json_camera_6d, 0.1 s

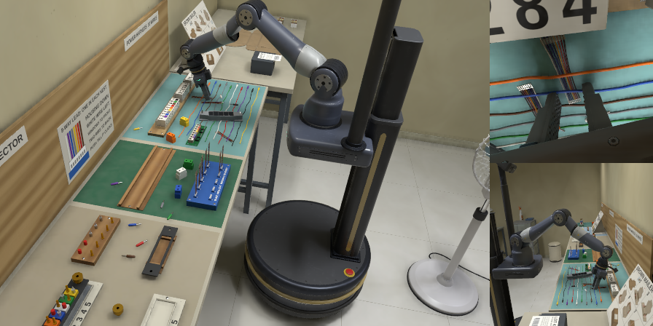R -166 -301 1935, 27 77 58, -2 -60 80, 28. Base. Camera 922, 8 -81 -59
{"arm": {"position": [-0.166, -0.301, 1.935], "rotation": [-0.963, 0.229, 0.144, -0.022, -0.597, 0.802], "gripper": 0.028}, "base": [0.000, 0.000, 0.000]}

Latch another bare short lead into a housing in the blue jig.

{"arm": {"position": [-0.165, -0.299, 1.936], "rotation": [-0.963, 0.229, 0.144, -0.022, -0.597, 0.802], "gripper": 0.027}, "base": [0.000, 0.000, 0.000]}
